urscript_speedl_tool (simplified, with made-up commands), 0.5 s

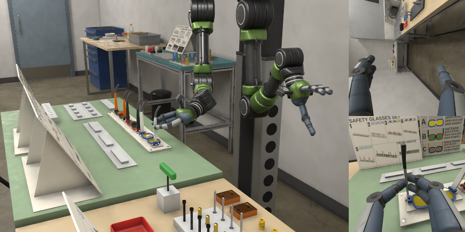R -72 456 1346, -93 26 -27, -28 0 96, 0, tips 0 -9 144, 12 7 146, -12 7 146. L 435 343 1120, 23 31 -92, -8 95 30, 126, tips 0 75 145, 12 -74 147, -12 -74 147. Base. Camera 1429, -1 30 95, 100 2 0

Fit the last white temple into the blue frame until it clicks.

right: speedl(in_tool([-0.009, 0.001, 0.005, 0.02, -0.02, -0.02]), a=5)
right: rq_move(255)
right: set_thumb([0.000, -0.002, 0.000])
right: set_index([0.000, 0.000, 0.000])
right: set_middle([0.000, 0.000, -0.002])
left: speedl(in_tool([0.000, 0.000, 0.000, 0.00, 0.00, 0.00]), a=5)
left: rq_move(0)
left: set_thumb([0.000, 0.000, 0.000])
left: set_index([0.000, 0.000, 0.000])
left: set_middle([0.000, 0.000, 0.000])
set_base([0.000, 0.000, 0.000])
